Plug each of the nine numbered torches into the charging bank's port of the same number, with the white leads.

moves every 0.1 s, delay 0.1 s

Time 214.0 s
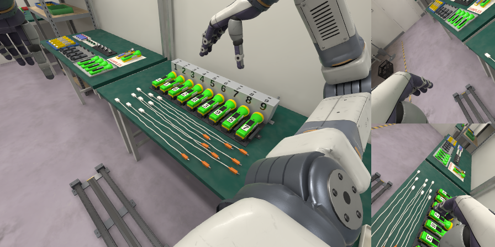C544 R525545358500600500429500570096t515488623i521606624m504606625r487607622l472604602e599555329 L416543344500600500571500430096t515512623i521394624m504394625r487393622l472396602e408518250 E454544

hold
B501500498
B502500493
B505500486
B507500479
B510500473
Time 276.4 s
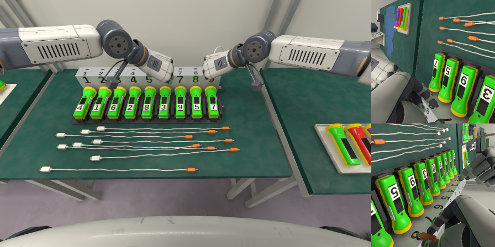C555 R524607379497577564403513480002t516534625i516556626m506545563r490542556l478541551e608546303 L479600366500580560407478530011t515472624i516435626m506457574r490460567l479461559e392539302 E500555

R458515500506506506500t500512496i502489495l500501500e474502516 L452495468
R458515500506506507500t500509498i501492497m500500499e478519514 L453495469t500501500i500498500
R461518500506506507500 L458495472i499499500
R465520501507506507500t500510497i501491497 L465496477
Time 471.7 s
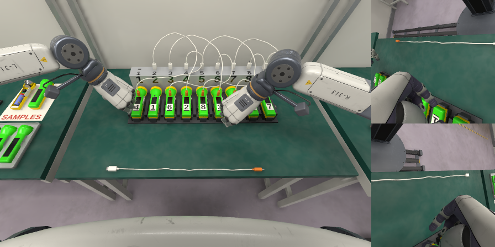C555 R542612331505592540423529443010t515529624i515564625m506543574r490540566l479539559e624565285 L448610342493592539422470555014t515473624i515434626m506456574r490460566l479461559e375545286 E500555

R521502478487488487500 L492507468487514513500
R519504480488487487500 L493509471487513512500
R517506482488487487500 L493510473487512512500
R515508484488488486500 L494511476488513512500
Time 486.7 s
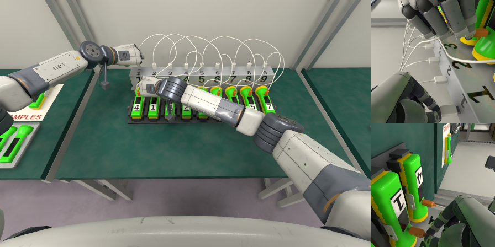C555 R467626383500560580400500500000t516542623i517552624m506544570r490540562l479539556e562596307 L449612411501563578401509494000t513458624i516446626m507456574r490459566l479461559e392567301 E500555

Rm500500497r500501497l500500498 Lm500500497r500500497
Rm500500497l500500498 Lm500500497r500500497l501499498
Rm500500497r500501497l500500498 Lt504483493m500500497l500500498
Rm500500497l500501498 Lm500500497r500500497l500500498
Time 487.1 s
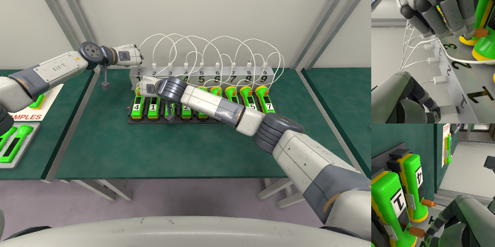C555 R467626383500560580400500500000t516542623i517553625m507544567r490540559l479540554e562596307 L449612411501562578401509495000t513457624i516448626m507456570r490459562l479461556e392567301 E500555

R500502501r500501498 Lm500500497l500500498
Rm500501498 Lm500500497r500500497l500499498
R499503502r500502499l500501499
R499502502499500500500 Lm500500497r499499498l500499498
hold
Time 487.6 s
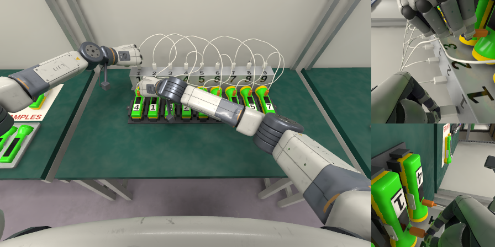C555 R467627384500560580400500500000t516542623i517553625m507545563r490542556l478542551e562596307 L449612411501562578401509495000t513457624i516448626m507456565r491459558l479460553e392567301 E500555

R500502501r499501500
Lm500499499r500499499l500499499
R501505501 L498508500
R502509501 L497510500
R503514502e502503498 L496513500
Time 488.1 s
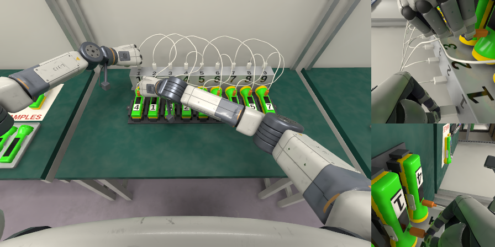C555 R467627384500560580400500500000t516542623i517553625m507545563r490543556l478542551e562596307 L449612411501562578401509495000t512457624i516448626m507455562r490458556l478458551e392567301 E500555

R504518502e502503498 L495516500
R504522503 L496518501
R505526504 L495520502r500499499
R504524504 L496518502
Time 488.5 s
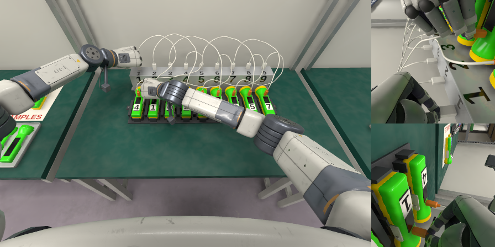C555 R467629384499559581400499500000t515543623i517553625m507545563r490543556l478542551e562597307 L449613411502562579401509495000t512457624i516448626m507455562r490458556l478458551e392569302 E500555

R505523503 L497518502
L497518502
hold
hold
R503515503498501498500t503509497i502487495m500500501l500500501 L498511501498500501500t505486495i503517493m500500501r500500501l500500501
